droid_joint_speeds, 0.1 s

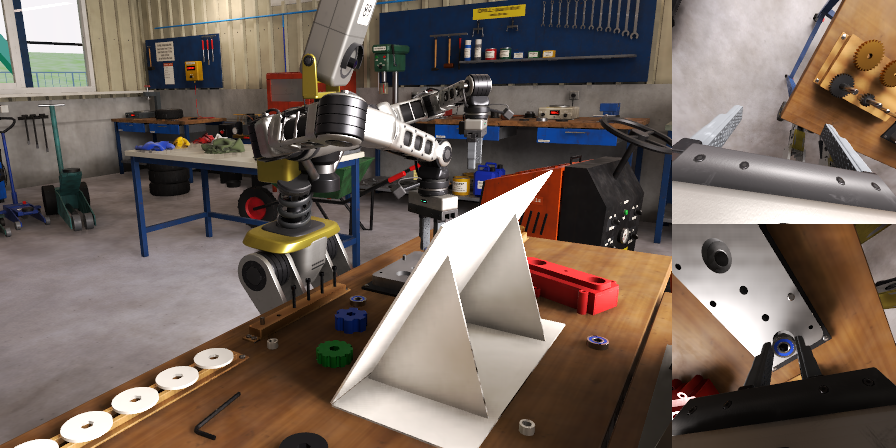R joints 103 29 -111 112 -85 72 16, 378 -82 52, 0 0 -100, -90 43 0, 31. L joints 123 80 -104 123 -75 102 -125, 330 330 185, 0 0 -100, 18 -98 0, 110. Torso joints 380. Base. Camera 840 -1192 412, -52 81 -25, 84 54 -2

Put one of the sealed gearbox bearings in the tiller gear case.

[-0.08, 0.32, 0.01, 0.28, -0.33, -0.39, 0.06, 0.81, 0.01, -0.01, 0.00, 0.01, 0.01, 0.00, 0.02, 0.00, 0.000, 0.000, 0.000, 0.00]
